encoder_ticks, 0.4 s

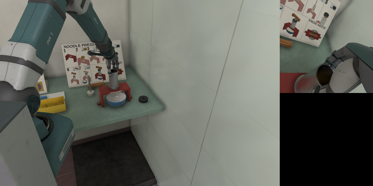R joints 13 41 98 4 0, 673 -130 1028, 0 0 -100, 97 -23 0, 46, tips 16 15 124, 21 76 125, 4 77 125. Torso joints 761. Base. Camera -315 -331 1525, 84 3 -54, 5 -100 2
2200,2511,3163,2094,2046,46,16,15,124,21,76,125,4,77,125,761,0,0,2048

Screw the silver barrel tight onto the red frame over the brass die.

2178,2543,3089,2139,2049,54,15,10,124,21,81,125,4,81,125,761,0,0,2048
